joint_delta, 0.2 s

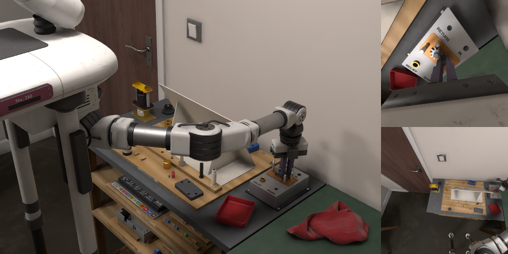R joints 66 92 -97 64 -85 85 -57, 776 -364 83, 0 0 -100, 82 -58 0, 10. Torso joints 669. Base. Camera -409 -1055 1018, 63 60 -50, 69 -72 0

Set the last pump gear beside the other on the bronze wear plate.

R500499500500500499500515 B500500500
